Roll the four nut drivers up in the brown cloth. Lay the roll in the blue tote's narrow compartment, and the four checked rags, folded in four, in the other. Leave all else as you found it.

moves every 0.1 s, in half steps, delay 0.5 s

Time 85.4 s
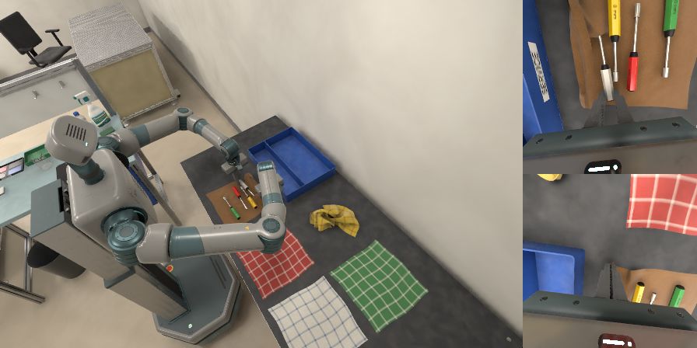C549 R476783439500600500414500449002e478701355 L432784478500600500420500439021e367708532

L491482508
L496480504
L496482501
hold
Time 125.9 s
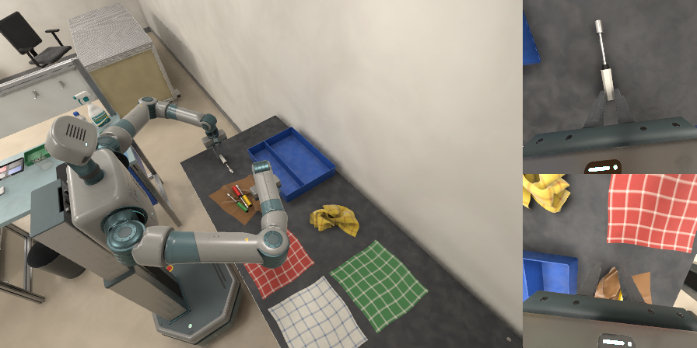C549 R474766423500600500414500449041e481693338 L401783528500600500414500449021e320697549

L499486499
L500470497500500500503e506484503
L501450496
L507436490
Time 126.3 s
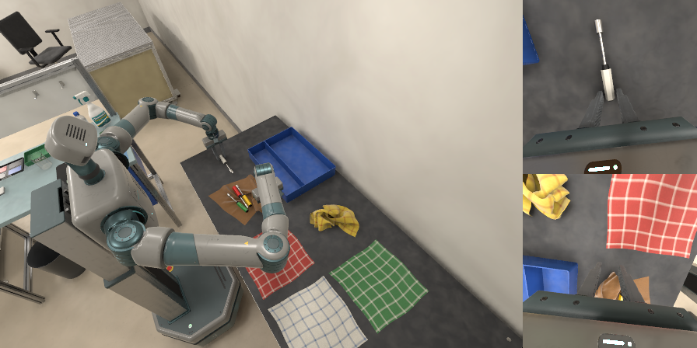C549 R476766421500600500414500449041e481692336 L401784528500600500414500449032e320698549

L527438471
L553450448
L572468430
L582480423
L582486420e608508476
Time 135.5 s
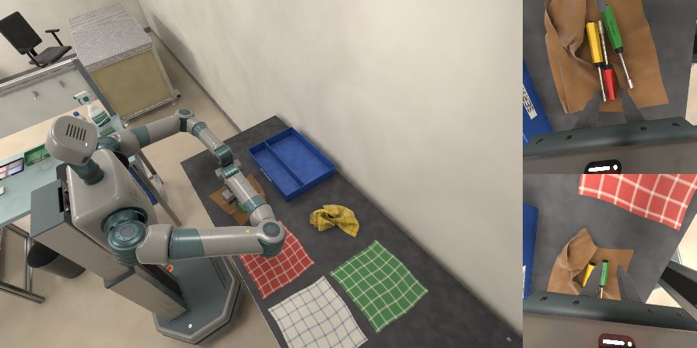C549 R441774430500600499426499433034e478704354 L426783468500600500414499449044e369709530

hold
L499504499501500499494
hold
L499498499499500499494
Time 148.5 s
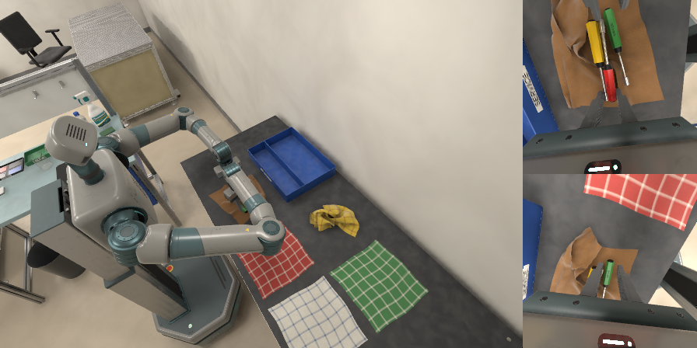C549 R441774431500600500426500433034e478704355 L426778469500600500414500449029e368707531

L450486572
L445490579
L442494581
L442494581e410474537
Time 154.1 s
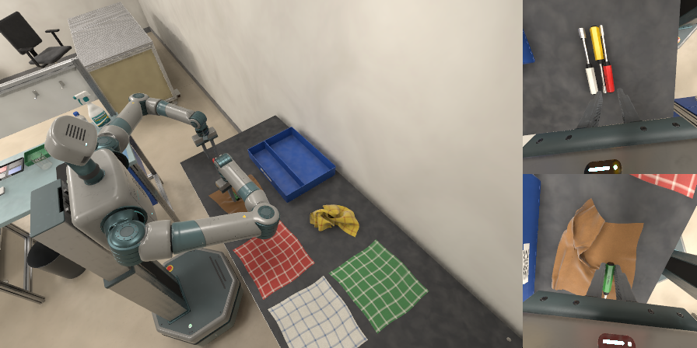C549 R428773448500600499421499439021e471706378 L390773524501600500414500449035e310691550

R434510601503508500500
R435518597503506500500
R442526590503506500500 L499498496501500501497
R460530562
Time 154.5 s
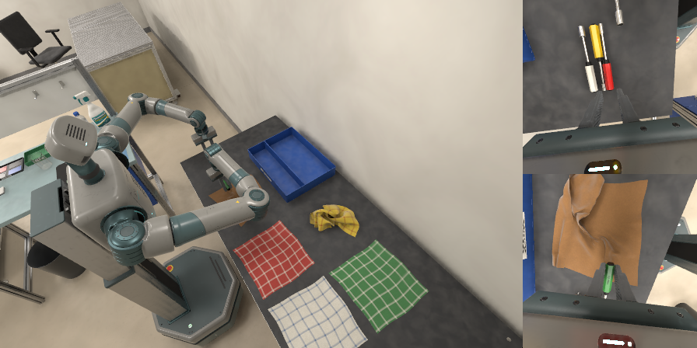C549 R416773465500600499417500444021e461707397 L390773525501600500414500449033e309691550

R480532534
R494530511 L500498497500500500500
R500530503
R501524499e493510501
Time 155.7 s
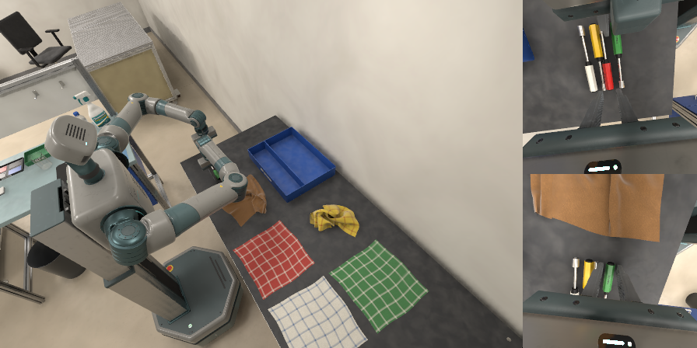C549 R401784489500600500414500449029e442712416 L390773525500600500414500449030e310691550

R500498494
hold
hold
R500498497
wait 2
R500486497 L500496497
R500474497 L500494497
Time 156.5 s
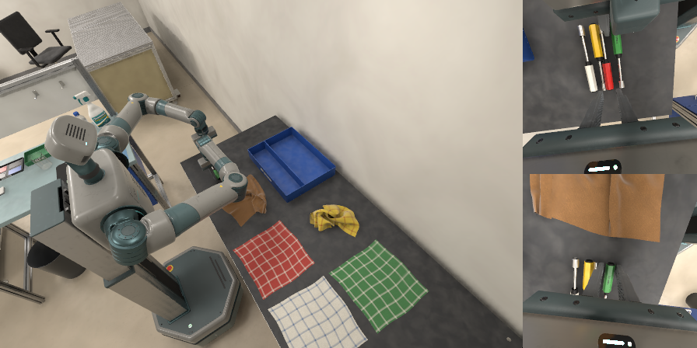C549 R401784489500600500414500449029e443712415 L390773525500600500414500449030e310691550

R500456497 L500492497
R502446490 L499490493
R515446466 L500490475500498500500
R532454435500498500500 L502492451
R542470409500496500500 L507494427500496500500
R549480396 L508494414500496500500
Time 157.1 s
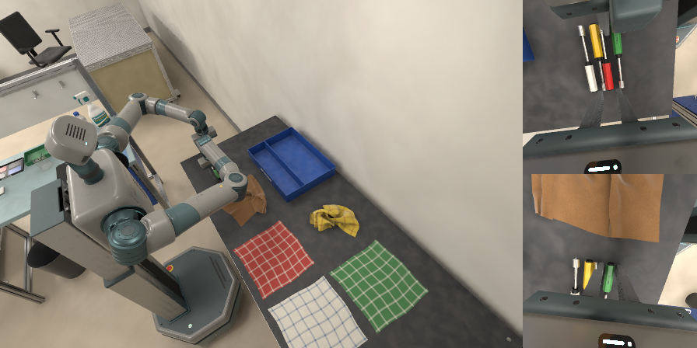C549 R401782489500600500414500449029e443711416 L390773525500600500414500449030e310691550

R549486393500496500500 L507496410500494500500
R551490395499496501500 L505496408500494500500
R551492395499496501500e559496406 L507498407500494500500
R551496392499496501500e556492403 L508496405500494500500
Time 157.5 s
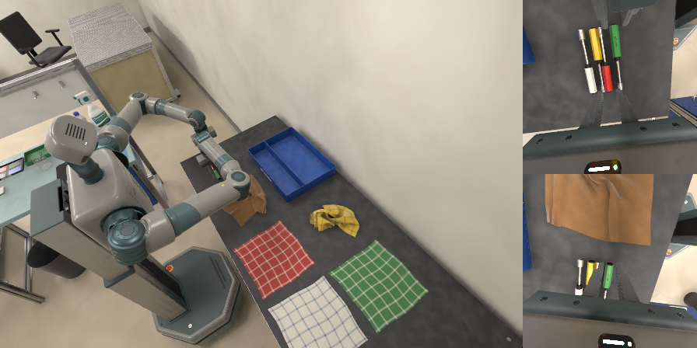C549 R404774483500600500414500449029e451708409 L390771520500600500414500449030e312691550

R551498392499496499500 L510498404500494500500e574520487
R551500392499494499500 L511498403499494501500
R552500393 L510502401499494501500
R552504393499494501500 L511504400500494500500
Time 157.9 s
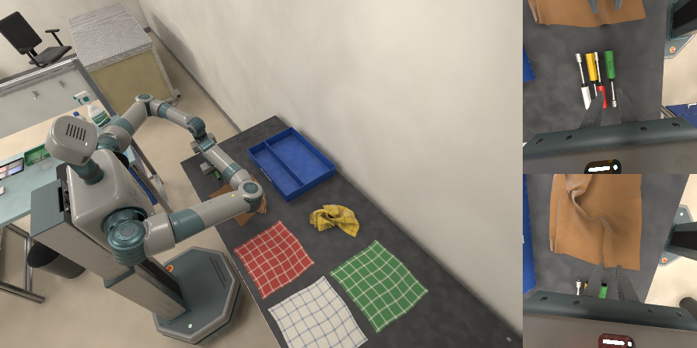C549 R413771465500600501415500447029e463708393 L391771505500600500416500446030e321695549

R552508393 L511508397500494500500
R551514395499494501500 L513512395500494500500
R549522396 L514520397500494500500
R548530403499496499500 L515528404500494500500
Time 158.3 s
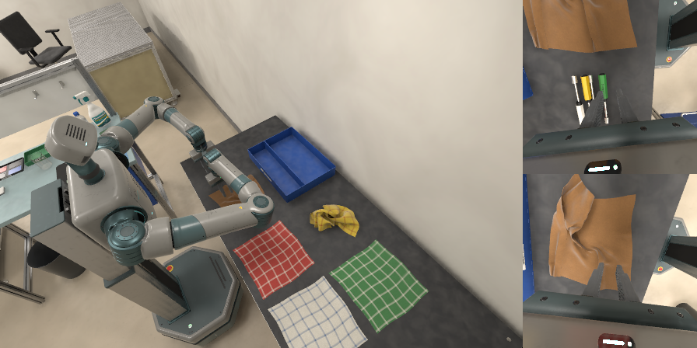C549 R422771447501600501417501444029e472706375 L394771489500600500418500443030e334699547

R533534428 L511534431
R520536458 L508538459
R506536483500498500500 L503536483
R503534494 L500536494
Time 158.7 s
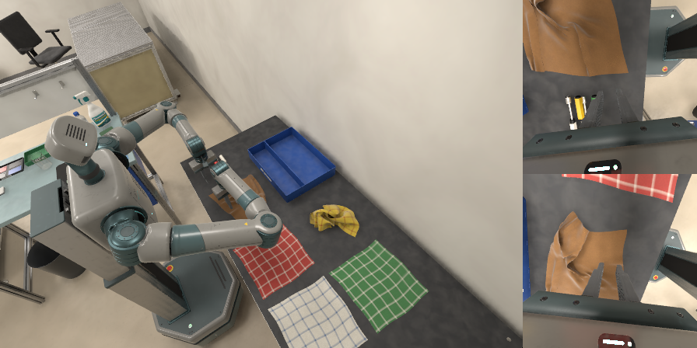C549 R433773427500600501419500442029e477706355 L396773470500600500421500439030e350706540

R500528497 L499528499
R499522499 L499522499
R499512499
hold
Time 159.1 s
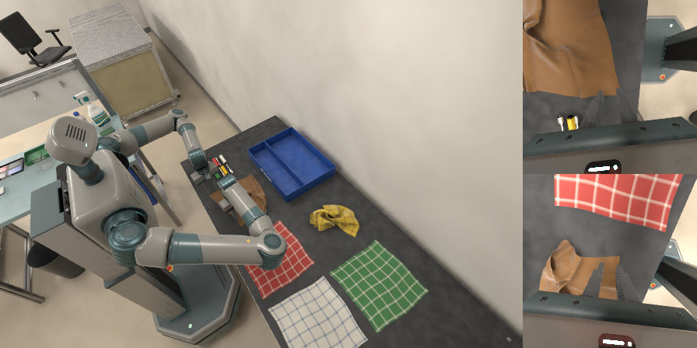C549 R438780418500600500420500441029e477708343 L398780460500600500422500438030e358713534

hold
hold
hold
hold
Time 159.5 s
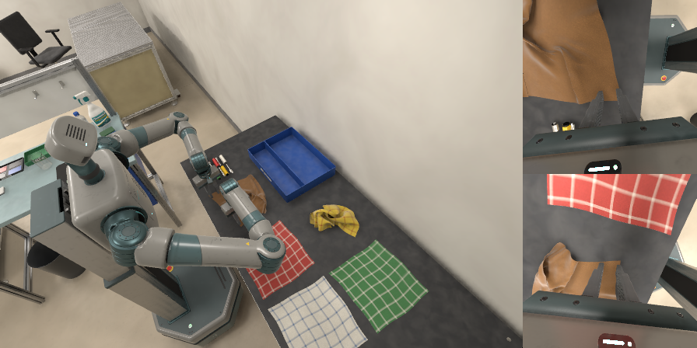C549 R438784418500600500420500440029e476711342 L398784460500600500422500438030e357716534

R499498501
L499500501
hold
R497500500
L499498499
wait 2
L499500499
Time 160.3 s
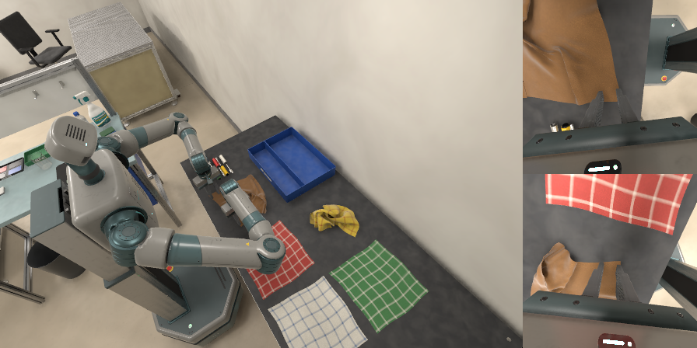C549 R438784418500600500420500440030e476711343 L398784460500600500422500438030e356716534

R497502500 L499502499
L499506499
R497504500 L499506499
L499508499
L499506499
hold
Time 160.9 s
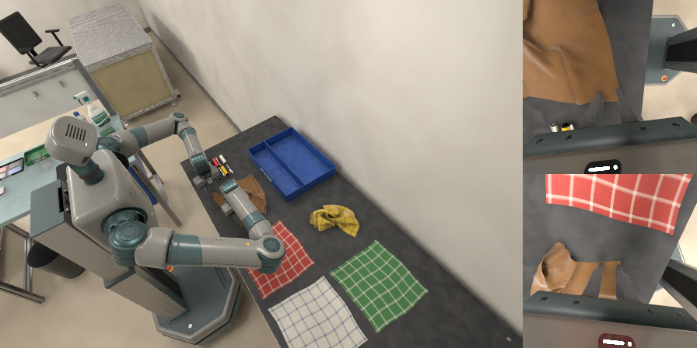C549 R438784418500600500420500440029e476711343 L399784461500600500422500438030e356716534

R497504500500500500495 L499504499500500500494
R500504500 L500504500
R503502503500500500495 L501502501500500500495
R504502504 L503504503
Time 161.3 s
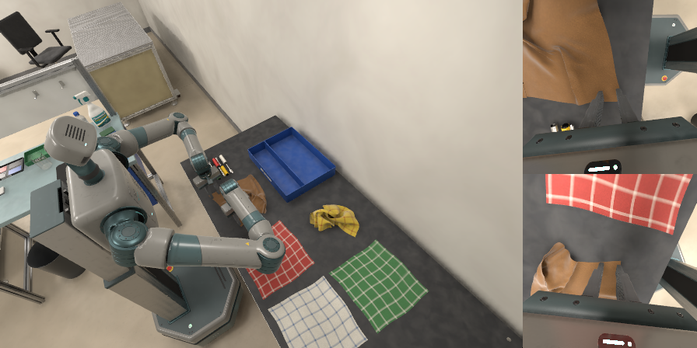C549 R438784418500600500420500440029e476711343 L399785461500600500422500438030e356716534

R507504504500502500495 L504504504499498499494
R507504504 L506504506
R507502504501500499495 L506504506500500500496
R507502504501500499500 L506504506
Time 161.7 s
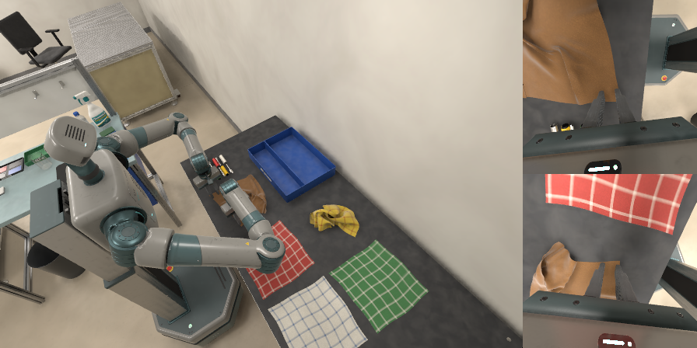C549 R438784418500600500420500440020e476711343 L399785460500600500422500438020e356716534

R507504504501500499497 L506504506501500499497
R507504504 L507504507
R507504504500500500495 L506504506501500499495
R508504506 L507504507500500500500
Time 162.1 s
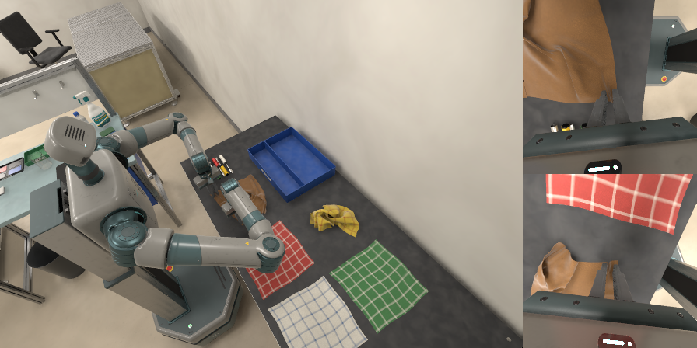C549 R438784418500600499420499440010e476711343 L399785461500600499422500438010e356716534

R508504506
L506504506
hold
L503504503
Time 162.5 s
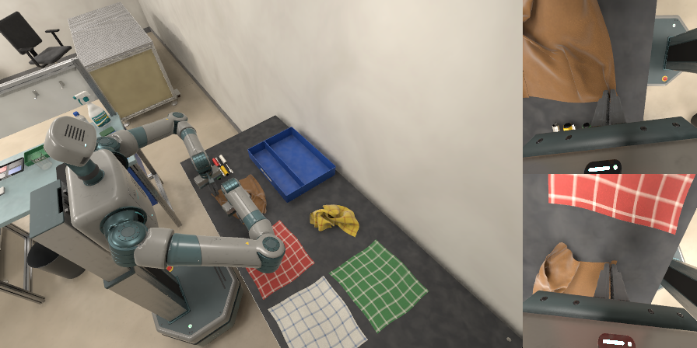C549 R439784419500600500420500440002e476710344 L400785462500600500422500438002e356716534

hold
hold
R503492500501502499500 L503494503
R501480499 L507480504501502499500
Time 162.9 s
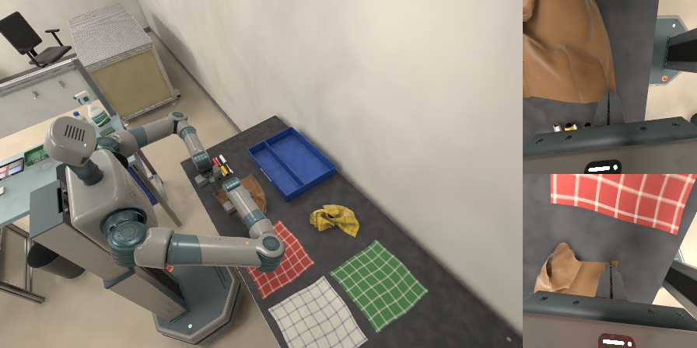C549 R440784420499600499420499440002e476710344 L401785462500600499422499438002e356715534

R499460496501504499500 L508462506501504499500
R493444493500506500500 L507444504500506500500
R492436491500508500500 L507434504500508500500
R493432493 L508430506500508500500
R496422493500506500500 L511422506500508500500
R497412494500506500500 L513412507500508500500
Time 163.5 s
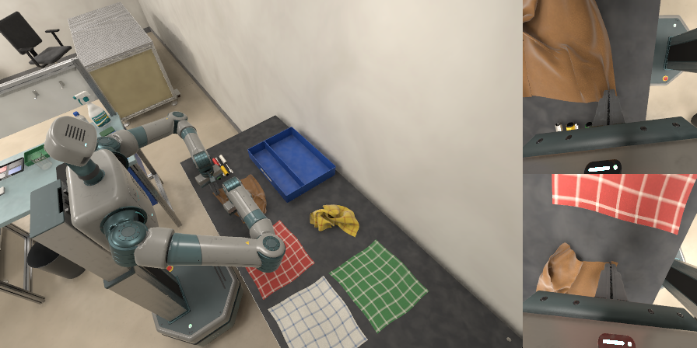C549 R440783420500600500419500441002e477709344 L402783463500600500422500438002e357714535

R499402493500506500500 L514402509500508500500
R499396493497506500500 L513396510501510501500
R497394491499506501500 L513394510501508501500
R497392491 L511392509501508501500
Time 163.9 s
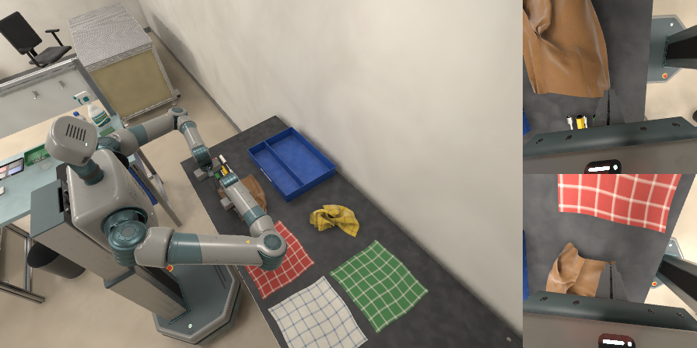C549 R439772419500600500417500444002e479703343 L403772464500600500419500441002e359707536

R496392493500504500500 L507394507500506500500
R496392493 L504394504500506500500e511422506
R493398496 L500398503e507404504
R492402494e504412507 L496400499e507400504
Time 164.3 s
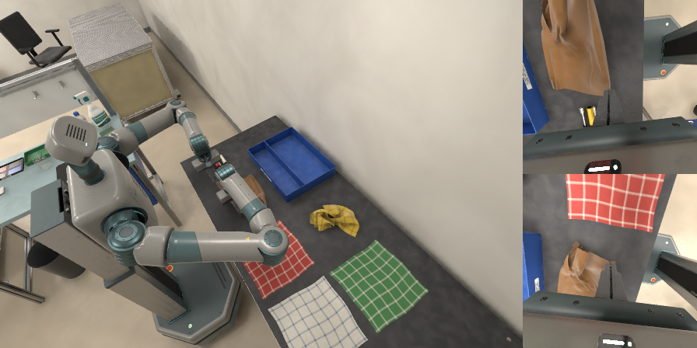C549 R439755418500600500415500447002e481693344 L406756466501600500416500446002e362695538

R487406493e501400501 L490404496e503410500
R485408490e499410501 L486408491
R479406487e496424501 L482406490
R475410486e494434503 L478412488e496426496
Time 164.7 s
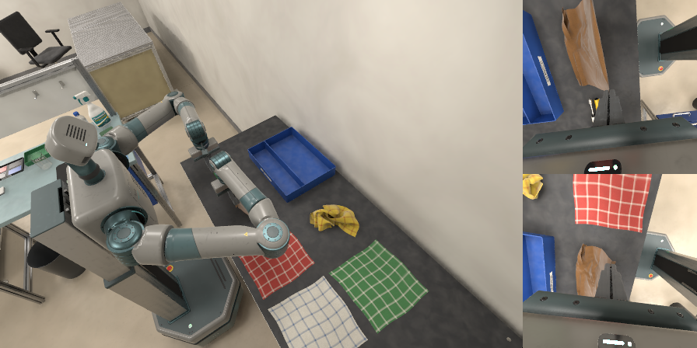C549 R439737417500600501414500449002e482681345 L407737467501600500414501449002e365682539

R466426480 L469426483e490420496
R459442475 L462442478e490426493
R455466474 L456466475
R459484475 L461484477
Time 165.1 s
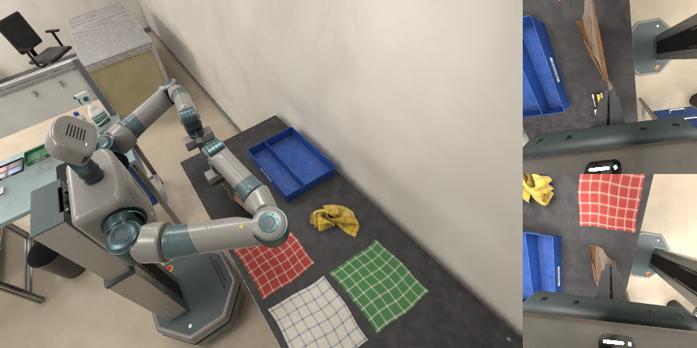C549 R437721416500600500414501449002e482665346 L406721467501600500414501449002e365667539

R462498478 L462500478499500501500
R466504480 L466504480
R472506483 L469506483
R478504486 L476504487
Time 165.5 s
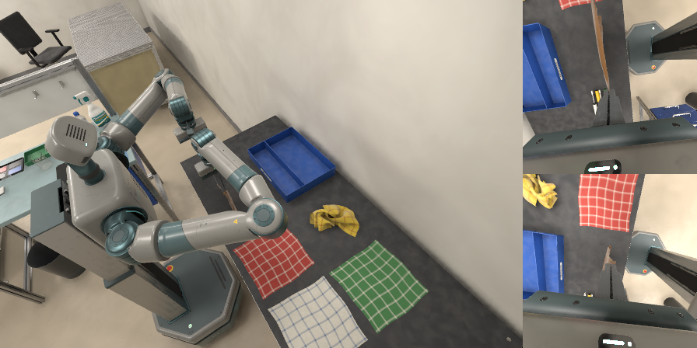C549 R432709412500600500414501449002e481656346 L401709464501600500414501449002e364654538

R486502491
L493500496
R496500499
hold
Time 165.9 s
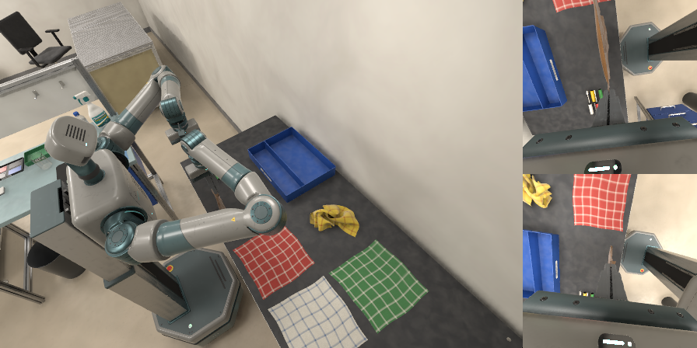C549 R426708409500600500414500449002e481655347 L395708460500600500414500449002e364653537

hold
hold
hold
hold
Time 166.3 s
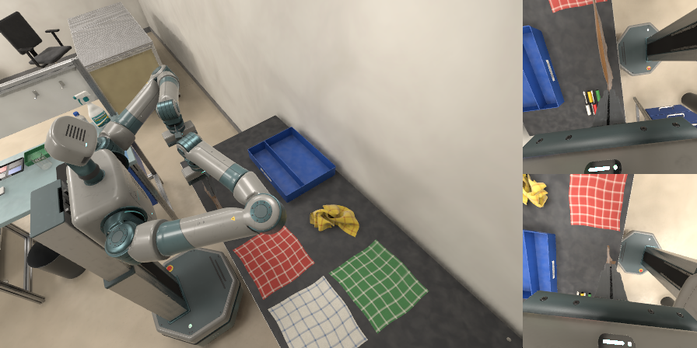C549 R424709407500600500414500449002e481655347 L393709459500600500414500449002e364653537

hold
hold
hold
hold
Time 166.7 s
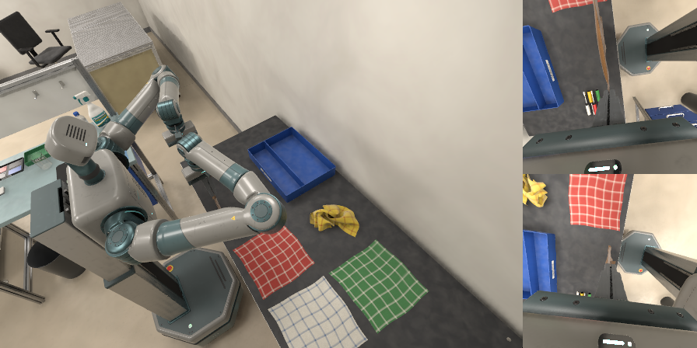C549 R423709407500600500414500449002e481655348 L393709459500600500414500449002e364653537

hold
hold
hold
hold
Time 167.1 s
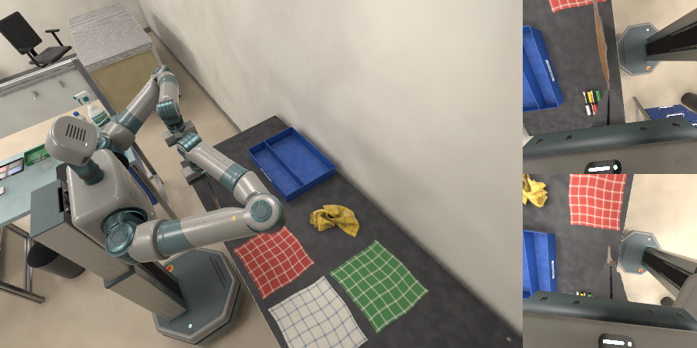C549 R423709407500600500414500449002e481655348 L393709459500600500414500449002e364653537

hold
hold
hold
hold
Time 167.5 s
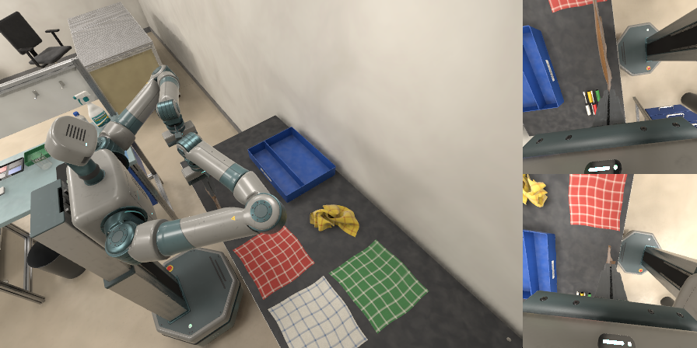C549 R423709407500600500414500449002e481655348 L393709459500600500414500449002e364653537

hold
hold
hold
hold
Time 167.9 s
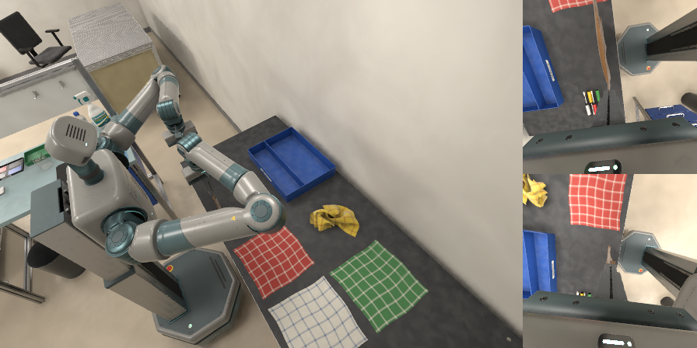C549 R423709407500600500414500449002e481655348 L393709459500600500414500449002e364653537

R514496506 L513496507
R531492517 L531494517
R559490532 L558490533
R580490545 L577488545
R593490552e499490487 L591488553
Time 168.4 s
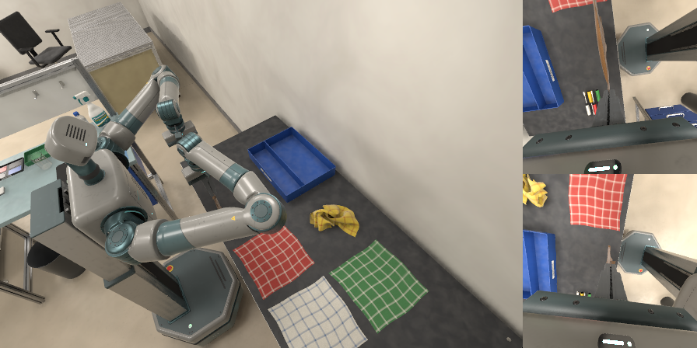C549 R423709407500600500414500449002e481655348 L393709459500600500414500449002e364653537

R596490555e497480491 L596490555
R596490555 L596492555
R593494552 L591494553e511494492
R589496551 L589498551e510480490
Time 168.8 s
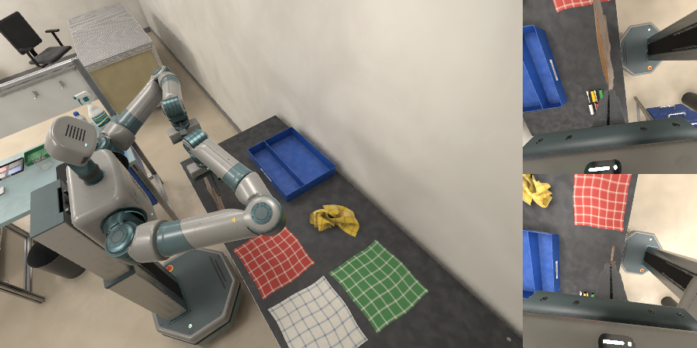C549 R432708412499600500414499449002e481657346 L401708464500600499414499449002e364655538

R583500545 L583498548e516482487
R577500542 L576500543e517492489
R573502540 L572500542e526506486
R570502540 L570502540e527508485
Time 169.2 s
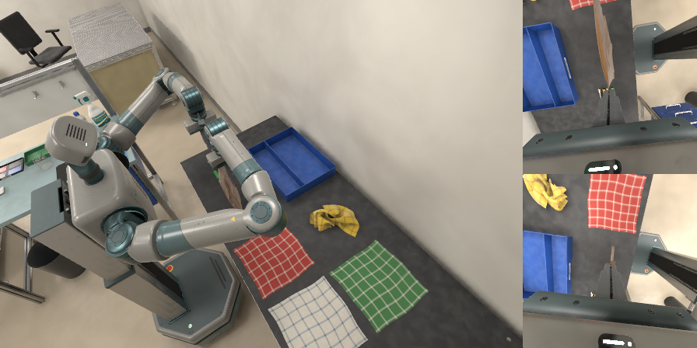C549 R448706422499600500414499449002e481655346 L417707473499600499414499449002e365657537

R570504540 L572504542e533512482
R570506540 L570506540e530508482
R569510539 L569510539
R559518535 L560518533
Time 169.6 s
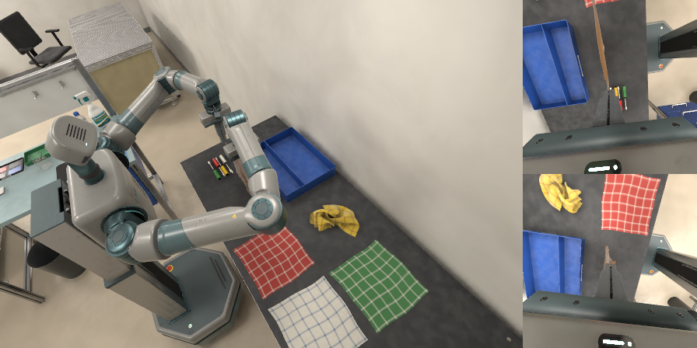C549 R462707430499600500414499449002e481656349 L431707481499600499414499449002e368654536

R549526527 L549526527
R529534519 L531532517
R514538509 L515538507
R500542500 L503542500
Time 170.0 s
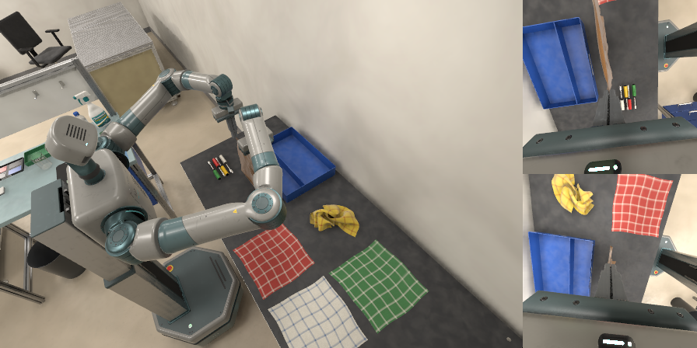C549 R474708437499600500414499449002e481658354 L444708489499600499414499449002e372656533

R493546496 L492548494
R479552487 L476554487
R463558480 L462556478
R449556471e504528479 L449556471
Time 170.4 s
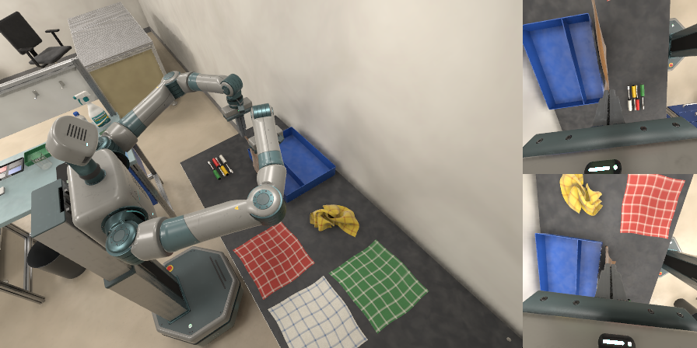C549 R481714442499600500414499449002e481661358 L450714493500600500414500449002e375659531

R441554465 L442552467
R440552464 L440554464e477526517
R437558464 L437558464
R437562464 L437562464
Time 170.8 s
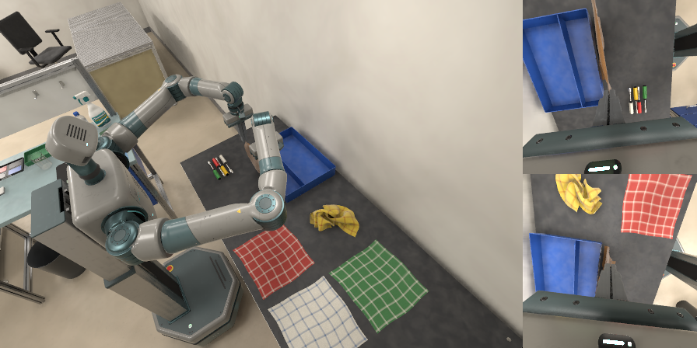C549 R479723440500600500414500449002e482667355 L448723491500600500414500449002e374665533

R435564462 L437564464
R435564462 L435564462
R435562462 L435562462
R435564462 L435564462
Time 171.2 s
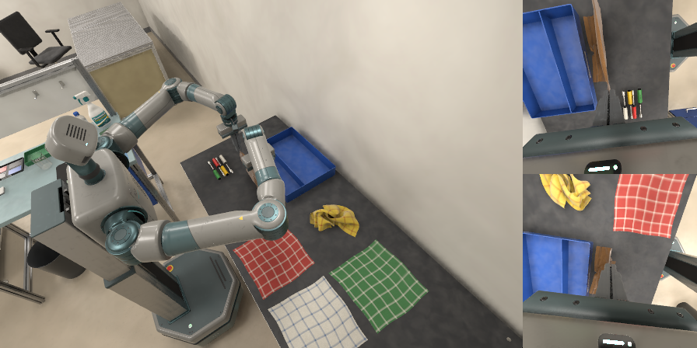C549 R469732434500600500414501449002e482671350 L438733485501600500414501449002e370669536

R435564462 L435564462e487554504
R437566464e496544490 L437566464e486560503
R437568464e494542491 L437568464e487558501
R438566465e492552494 L438566465
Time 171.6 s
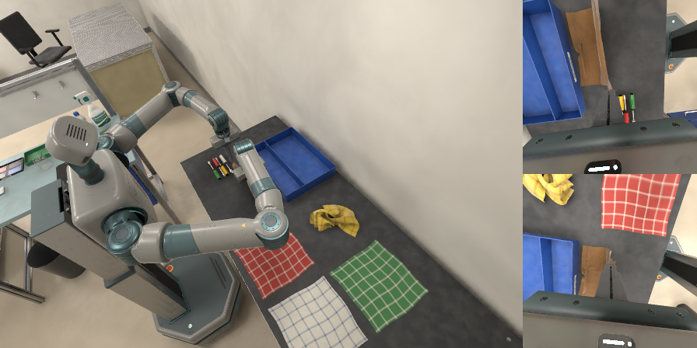C549 R458744428500600500414500449002e483679347 L427744479501600500414501449002e366676538

R438568463e489566491 L438568465
R441566465 L442566467
R447564468 L445564467
R448562470 L448562470
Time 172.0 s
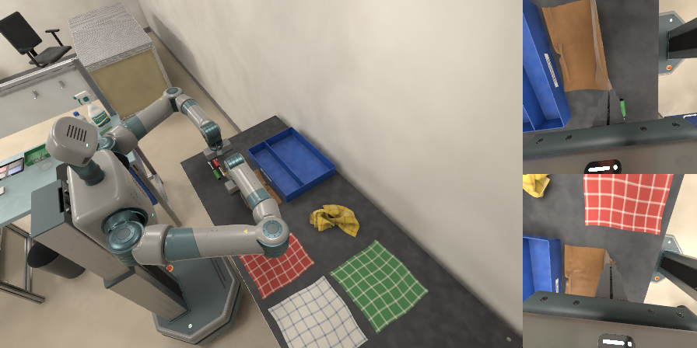C549 R447755422500600500414500449002e482686344 L417755473500600500414500449002e364685539

R449560471 L449560471
R454554473 L455554474
R459550475 L459550475
R468542481 L466542480
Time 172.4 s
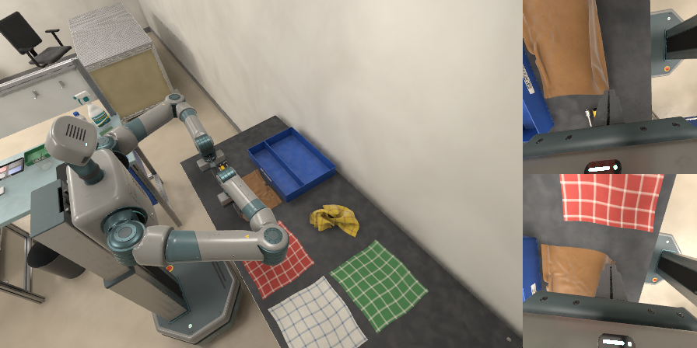C549 R437767416500600500414500449002e480696343 L407767467500600500414500449002e362694539

R473536484 L472536483
R480528488 L479526487
R483520491 L483520491
hold
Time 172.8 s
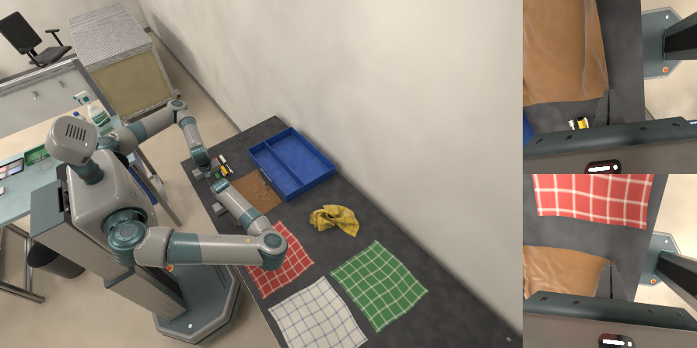C549 R430777411500600500414500449002e478705342 L399777463500600500414500449002e360702537

hold
hold
hold
L500502500
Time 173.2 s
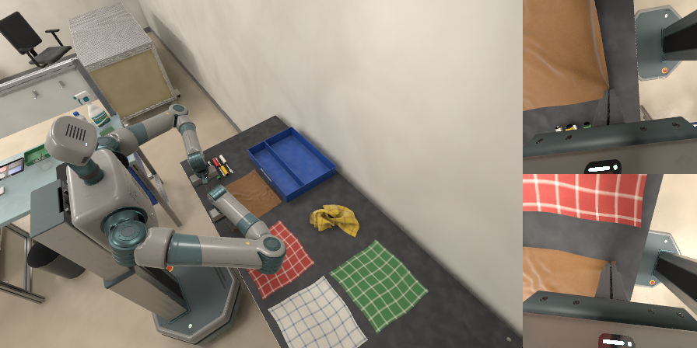C549 R426783409500600500414500449002e477709342 L395783460500600500414500449002e359707536

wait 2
R499496499497500503500 L500498500500500503500
R499490499496500507500 L500494500496500507500
R499484499493500513500 L499486499493500513500
R497480497491500517500 L499480499490500518500
R496478496486500522500 L494476497487500524500
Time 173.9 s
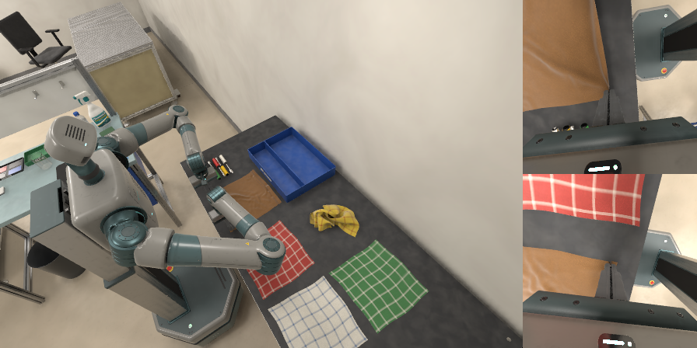C549 R425783409500600500414500449002e476710342 L395783460500600500414500449002e359707536

R494476494483500528500 L494476497486500528500
R493478496481500532500 L493478496483500531500
R494478497481502532500 L494480497481500532500
R494484497483502531500 L494484497481500532500
